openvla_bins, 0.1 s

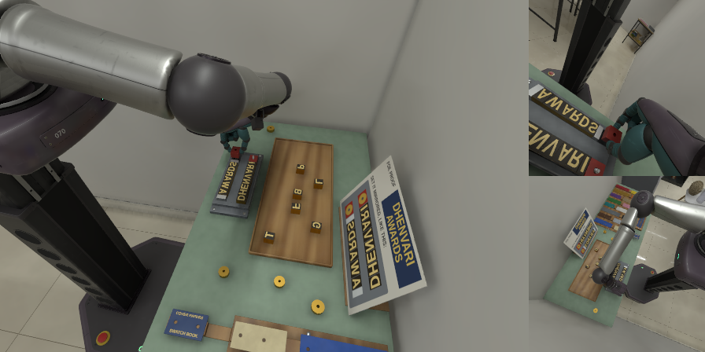R -88 -81 822, -1 67 74, -98 -14 11, 11, tips 15 28 124, 15 64 125, 6 45 64, -10 42 58, -21 41 52. Base. Camera 610, 1 -68 -73

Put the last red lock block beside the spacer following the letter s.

128 130 130 128 128 128 0 128 128 128 128 128 128 128 128 128 128 128 128 128 128 128 128 128 128
